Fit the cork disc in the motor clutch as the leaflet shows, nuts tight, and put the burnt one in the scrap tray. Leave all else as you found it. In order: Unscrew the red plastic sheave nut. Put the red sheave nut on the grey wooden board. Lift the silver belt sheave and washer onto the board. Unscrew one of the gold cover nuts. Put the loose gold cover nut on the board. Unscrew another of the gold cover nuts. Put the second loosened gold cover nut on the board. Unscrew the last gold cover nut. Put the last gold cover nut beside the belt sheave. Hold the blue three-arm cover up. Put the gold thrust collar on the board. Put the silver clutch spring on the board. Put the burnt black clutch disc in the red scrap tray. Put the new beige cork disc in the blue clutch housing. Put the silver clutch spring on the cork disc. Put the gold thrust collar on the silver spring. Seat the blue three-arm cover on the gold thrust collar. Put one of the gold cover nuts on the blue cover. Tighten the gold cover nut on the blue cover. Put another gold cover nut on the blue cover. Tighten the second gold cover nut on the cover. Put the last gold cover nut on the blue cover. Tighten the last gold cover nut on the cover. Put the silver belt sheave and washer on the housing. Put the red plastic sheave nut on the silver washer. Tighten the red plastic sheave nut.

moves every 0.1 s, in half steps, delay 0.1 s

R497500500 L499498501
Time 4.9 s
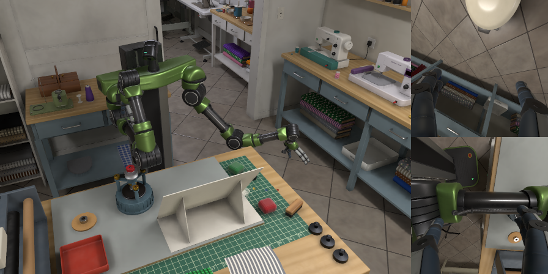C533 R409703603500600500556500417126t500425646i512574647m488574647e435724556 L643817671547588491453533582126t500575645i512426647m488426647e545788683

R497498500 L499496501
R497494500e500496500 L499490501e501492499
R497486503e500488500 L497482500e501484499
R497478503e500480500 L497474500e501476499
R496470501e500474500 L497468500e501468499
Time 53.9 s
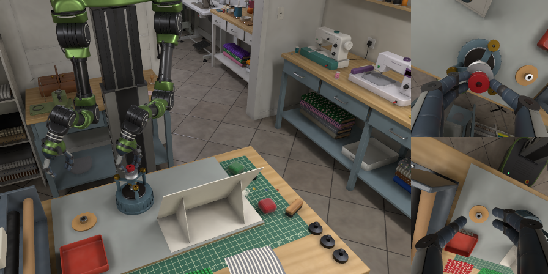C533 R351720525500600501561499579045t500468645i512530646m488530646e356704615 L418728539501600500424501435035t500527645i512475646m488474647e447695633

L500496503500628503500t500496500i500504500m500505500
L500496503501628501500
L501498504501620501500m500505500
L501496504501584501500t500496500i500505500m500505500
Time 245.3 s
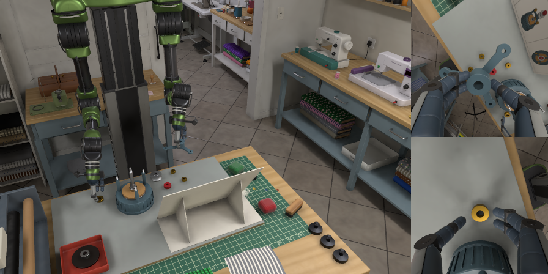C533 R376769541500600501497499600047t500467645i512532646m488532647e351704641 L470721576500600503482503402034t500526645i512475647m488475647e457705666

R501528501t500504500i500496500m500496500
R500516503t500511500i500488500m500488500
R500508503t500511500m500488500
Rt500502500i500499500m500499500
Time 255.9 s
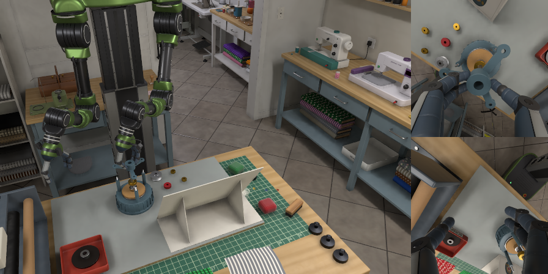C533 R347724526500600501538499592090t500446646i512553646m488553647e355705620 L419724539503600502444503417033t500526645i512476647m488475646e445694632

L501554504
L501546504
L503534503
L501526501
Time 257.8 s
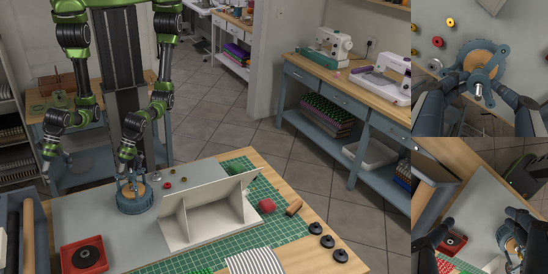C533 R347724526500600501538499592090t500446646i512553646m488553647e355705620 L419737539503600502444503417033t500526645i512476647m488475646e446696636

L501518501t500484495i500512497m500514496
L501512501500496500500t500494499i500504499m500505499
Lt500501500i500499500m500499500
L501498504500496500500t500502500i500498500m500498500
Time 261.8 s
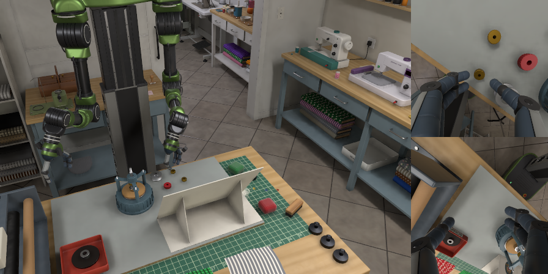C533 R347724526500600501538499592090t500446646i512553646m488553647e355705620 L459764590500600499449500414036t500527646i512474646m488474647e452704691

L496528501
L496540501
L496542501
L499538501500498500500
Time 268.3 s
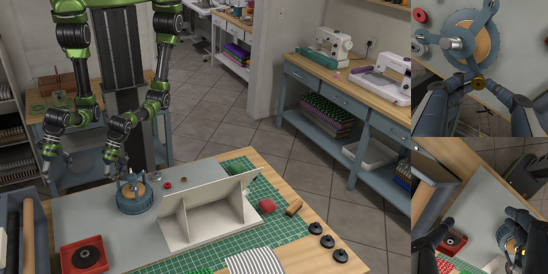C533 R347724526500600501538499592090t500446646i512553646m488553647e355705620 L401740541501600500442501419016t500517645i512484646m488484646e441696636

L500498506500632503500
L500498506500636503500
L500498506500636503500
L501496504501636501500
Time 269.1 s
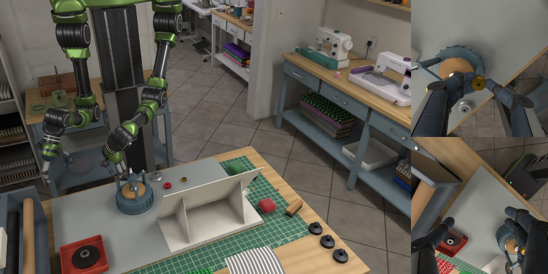C533 R347724526500600501538499592090t500446646i512553646m488553647e355705620 L401741541500600499416501554016t500517645i512484646m488484646e439683616

L501498501500412500500t500503500i500497500m500497500
L501498501500380500500t500504500i500496500m500496500
L500498503499370501500i500497500m500497500
L500498503499366501500m500497500
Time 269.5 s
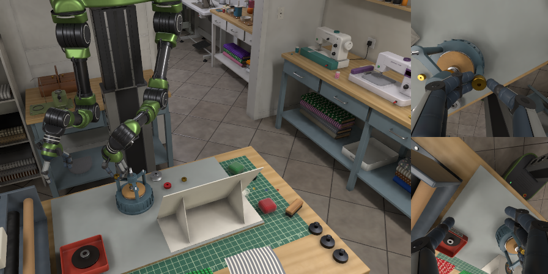C533 R347724526500600501538499592090t500446646i512553646m488553647e355705620 L401741541501600500402501518023t500521645i512481646m488481646e441687622

L500498503499366501500t500496500i500502501m500504500
L500498500497368500500i500503501
L500498500497376500500
L500498500496414501500t500501500i500505500m500504500
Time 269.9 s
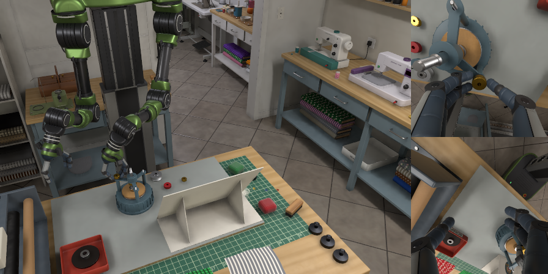C533 R347724526500600501538499592090t500446646i512553646m488553647e355705620 L402741541500600501421501439022t500520645i512481646m488482646e442694633

L501498501497464500500t500497499i500502499m500502499
L500498503499532499500t500493497i500504498m500505498
L500498503499588499500t500492497i500505498m500506498
L500498503500622500500
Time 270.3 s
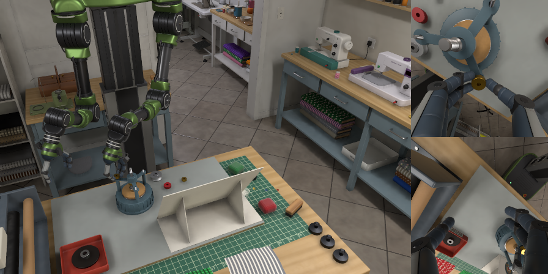C533 R347724526500600501538499592090t500446646i512553646m488553647e355705620 L402741541500600500442501419018t500518645i512484646m488484646e441695636

L500498506500632503500t500492497i500505498m500506498
L500498506500636503500t500491497i500506498m500507498
L500496506500636503500t500490497
L500496506501636501500i500506498
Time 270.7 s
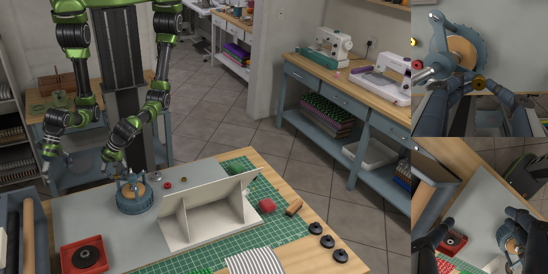C533 R347724526500600501538499592090t500446646i512553646m488553647e355705620 L401741541501600500402501482016t500518644i512485646m488484646e442691628

L503496506501628501500t500493498i500505499m500505498
L503496506501586501500t500498499i500502499m500502499
L501496504501532501500t500501500i500499500m500499500
L501498504501464499500t500502500i500498500m500498500
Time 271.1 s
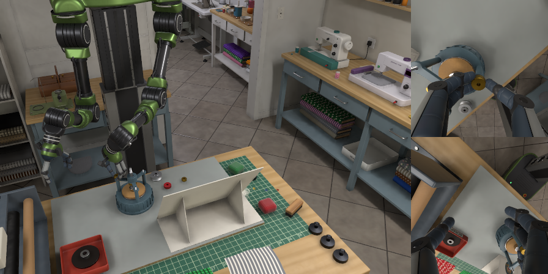C533 R347724526500600501538499592090t500446646i512553646m488553647e355705620 L401741541500600499416501555017t500518644i512484646m488484646e439683616

L501498501500412500500t500503500i500497500m500497500
L501498501500380500500t500503500
L501498501499370501500m500498500
L499498501499368501500
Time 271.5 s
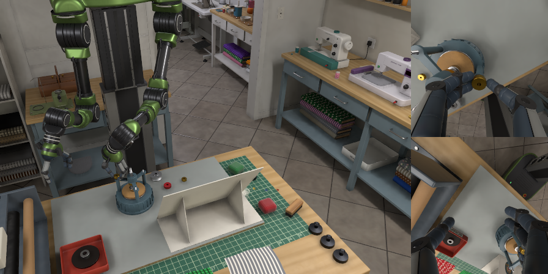C533 R347724526500600501538499592090t500446646i512553646m488553647e355705620 L402741541501600500402501518023t500521645i512481646m488481646e441687622

L499498501499366501500t500498501i500503501m500504501
L500498500499366501500t500497501
L500498500496374501500t500497500i500504500m500505500
L500496500496414501500t500498500i500503500
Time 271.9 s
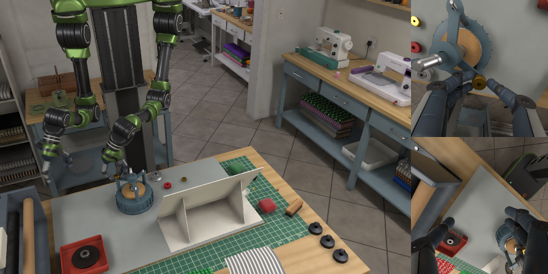C533 R347724526500600501538499592090t500446646i512553646m488553647e355705620 L402741541501600502421501439021t500520645i512482647m488483647e442694633

L499496501497466500500t500496499i500503499m500505498
L500498503499534499500t500492497i500506498m500508497
L500500503499588499500t500489496i500509496m500510496
L500498503500620500500
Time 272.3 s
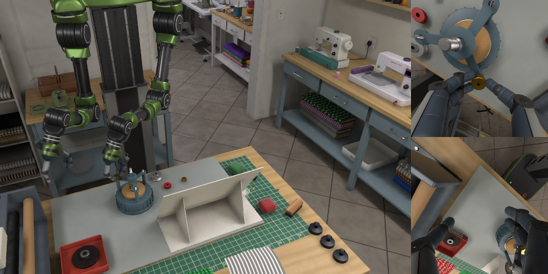C533 R347724526500600501538499592090t500446646i512553646m488553647e355705620 L401741541500600501442501419017t500518645i512484647m488484647e441695636

L498498504499632501500i500509497m500509497
L500498506500634503500
L500496506501636501500t500490496
L500496506501636501500
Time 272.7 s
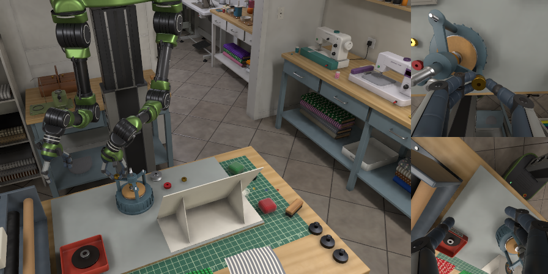C533 R347724526500600501538499592090t500446646i512553646m488553647e355705620 L401741541501600500402501483015t500518645i512485646m488485646e442691628

L501496504501628501500t500492497i500506498m500507498
L501496504501586501500t500498499i500502499m500503499
L501496504501532501500t500501500i500499500m500499500
L501498504500464500500t500502500i500498500m500498500
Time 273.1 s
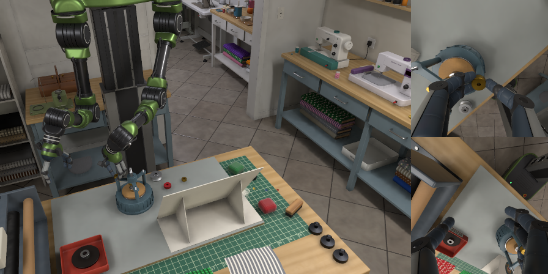C533 R347724526500600501538499592090t500446646i512553646m488553647e355705620 L401741541500600500416501555016t500518645i512485646m488485647e439682616

L501498501500410500500t500503500i500497500m500497500
L501498501500380500500t500504500i500496500m500496500
L501498501499370501500t500505501i500495500m500495500
L500498503499368501500t500503501i500496500
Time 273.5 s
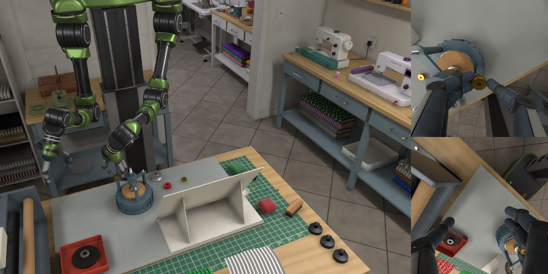C533 R347724526500600501538499592090t500446646i512553646m488553647e355705620 L401741541501600500402501518023t500521645i512481646m488481647e441687622

L499498501499366501500t500497501i500505500m500505500
L500498500497366500500t500495500i500505500m500506500
L500498500496374501500t500494500i500505500
L500496500496414501500i500501500m500501500
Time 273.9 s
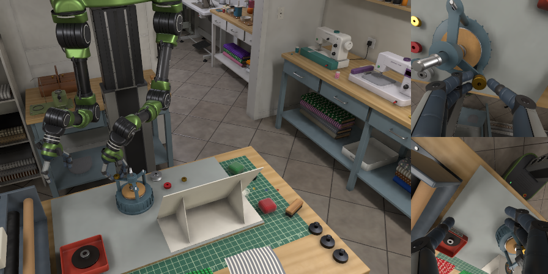C533 R347724526500600501538499592090t500446646i512553646m488553647e355705620 L402741541501600502421502439022t500521646i512482647m488482647e441694633

L500498500496458501500t500496498i500502499m500503498
Lt500493497i500506498m500507497
Lt500490496i500509497m500511496
Li500509497
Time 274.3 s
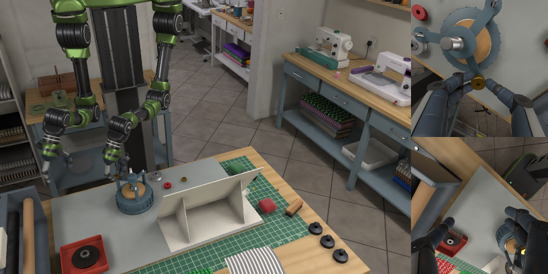C533 R347724526500600501538499592090t500446646i512553646m488553647e355705620 L401741541500600500449500414017t500517645i512483646m488483646e441696637

L500498503500508500500i500509497
L501498504501546499500
L501498504501590499500
L500498503500620500500
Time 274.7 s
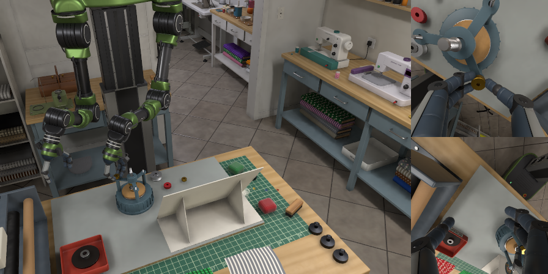C533 R347724526500600501538499592090t500446646i512553646m488553647e355705620 L401741541500600500442500419016t500517645i512485646m488485646e441696636

L498498504499632501500
L500498506500634503500
L500498506501636501500
L501498504501636501500
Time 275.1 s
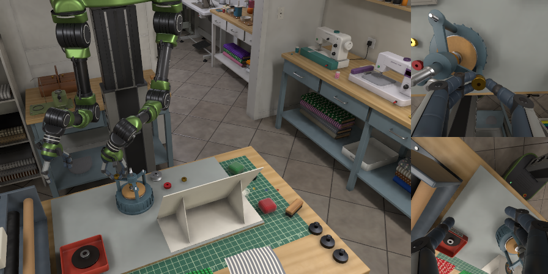C533 R347724526500600501538499592090t500446646i512553646m488553647e355705620 L401741541501600500402501483016t500518645i512485646m488485646e442691628

L501496504501626501500t500493497i500506498m500506498
L501496504501586501500t500498499i500502499m500502499
L501496504501532501500t500501500i500499500m500499500
L501498504500464500500t500502500i500498500m500498500
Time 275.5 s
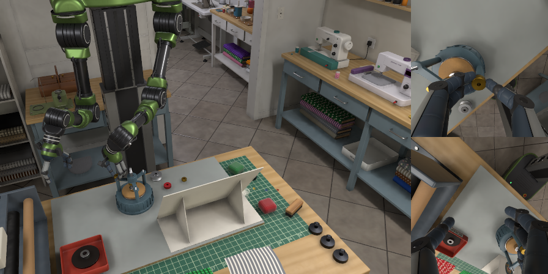C533 R347724526500600501538499592090t500446646i512553646m488553647e355705620 L401741541500600500416501555016t500518645i512485646m488484646e439682616

L501498501500412500500t500503500i500497500m500497500
L501498501500380500500t500504500i500496500m500496500
L501498501499370501500
L500498503499366501500i500497500m500497500
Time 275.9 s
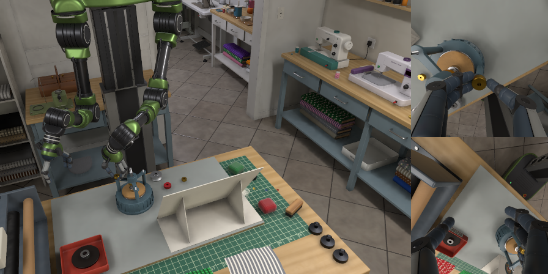C533 R347724526500600501538499592090t500446646i512553646m488553647e355705620 L402741541501600500402501518023t500521645i512481646m488481646e441687622

L499498501499366501500t500497500i500504500m500504500
L500498500497366500500
L500498500496374501500
L500496500496414501500t500499501i500503500m500504500
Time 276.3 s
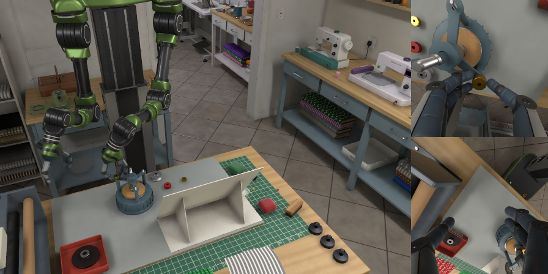C533 R347724526500600501538499592090t500446646i512553646m488553647e355705620 L402741541501600502421502439022t500521645i512482646m488482646e442694633

L500496500496466501500t500498499m500502499
L500498503499534499500t500494498i500504498m500505498
L500500503499588499500t500492497i500506497m500507497
L500498503500620500500
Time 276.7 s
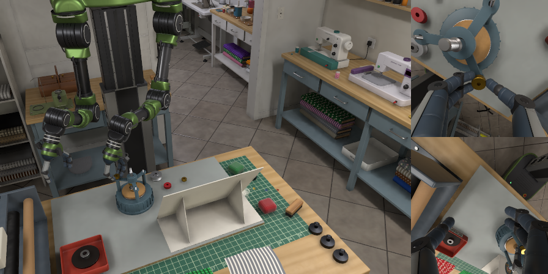C533 R347724526500600501538499592090t500446646i512553646m488553647e355705620 L402741541500600500442500419018t500519645i512484646m488484646e441696636

L500498503499632501500t500491497i500507498m500507498
L498498504500634503500t500490497
L500498506501636501500
L500496506501636501500t500491497
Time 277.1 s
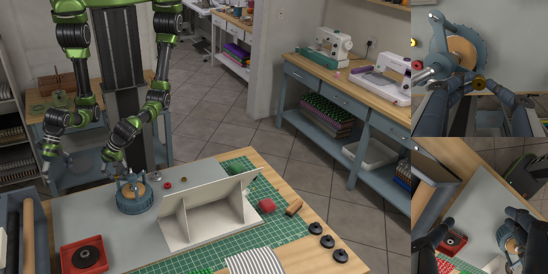C533 R347724526500600501538499592090t500446646i512553646m488553647e355705620 L401741541501600500402501482016t500518644i512485646m488485646e442691628

L501496504501628501500t500494498i500506498m500506498
L501496504501586501500t500498499i500502499m500502499
L501496504501532501500t500501500i500499500m500499500
L501498504500464500500t500502500i500498500m500498500
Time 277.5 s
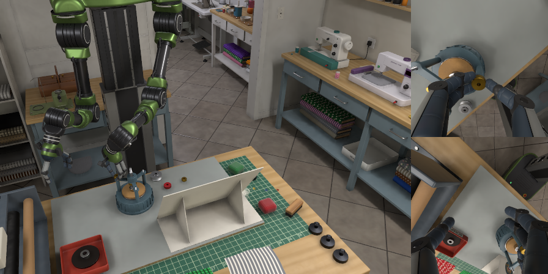C533 R347724526500600501538499592090t500446646i512553646m488553647e355705620 L401741541500600500416500555016t500518644i512485646m488484646e439682616

L501498501500412500500t500503500i500497500m500497500
L501498501500380500500t500503500i500497500m500497500
L501498501499368501500
L500498503499366501500i500497500m500497500
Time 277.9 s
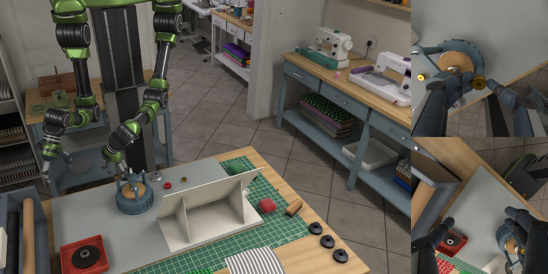C533 R347724526500600501538499592090t500446646i512553646m488553647e355705620 L401741541501600500402501518023t500521644i512482646m488481646e441687622

L499498501499366501500t500498501i500503500m500504500
L500498500497368500500
L500498500497376500500t500497501
L500498500496414501500t500496500i500503500m500503500
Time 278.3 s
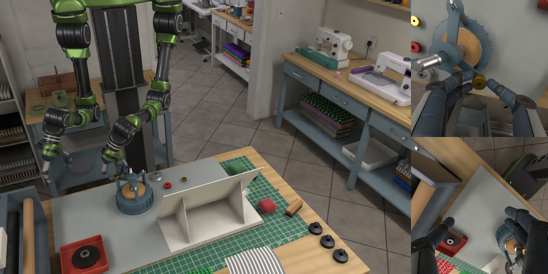C533 R347724526500600501538499592090t500446646i512553646m488553647e355705620 L402741541501600502421502439021t500521645i512482646m488482646e442694633

L500498500496464501500t500499500i500501500m500501500
L500498503497532500500t500495498i500504499m500505498
L500498503499588499500t500491496i500507497m500509496
L500498503500620500500t500490496i500508497m500509497
